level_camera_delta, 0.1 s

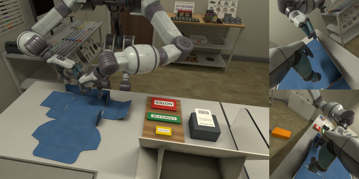R -336 566 814, 13 99 -3, 98 -14 -14, 24, tips 24 27 134, 25 89 135, 9 54 92. L -217 596 723, -1 100 -1, 98 0 -21, 50, tips 23 -10 153, 21 -107 155, 8 -55 93. Base. Camera 681, 2 61 79, 100 -3 0

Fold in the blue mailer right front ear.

R506516546500493494499t500499500i500500500m499500501 L499531503500500500501t499501500i500501500m501500500 B500500500
